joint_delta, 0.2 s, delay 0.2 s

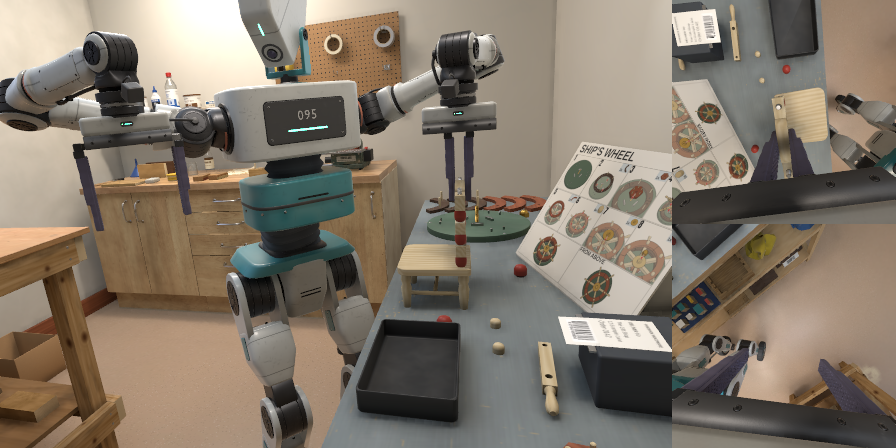R joints 27 106 -6 127 -65 98 -146, 284 -389 246, 0 0 -100, 0 -100 0, 128. L joints 115 34 -105 96 -70 87 14, 468 155 212, 0 0 -100, -70 -71 0, 17. Torso joints 364. Base. Camera 1086 -444 392, -86 45 -25, 48 87 -9

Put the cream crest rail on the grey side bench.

R501500498501499499500500 L541491513469538542484483 T501 B500500500
